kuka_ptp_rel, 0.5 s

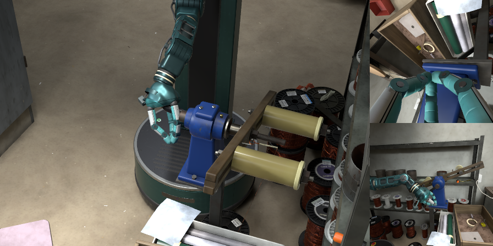R joints -9 15 82 -28 -49 -90, 630 93 874, 55 39 -74, -57 82 1, 0, tips 0 -7 154, 7 4 154, -8 4 154. Torso joints 733. Camera 1820 479 2075, -71 -21 -67, -29 96 1

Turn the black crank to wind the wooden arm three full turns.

PTP_REL {A1 2.50, A2 18.44, A3 -29.79, A4 -4.38, A5 11.19, A6 5.81}
SET_thumb({thumb_x 0.0, thumb_y 1.2, thumb_z 0.0})
SET_index({index_x -0.7, index_y -0.4, index_z -0.1})
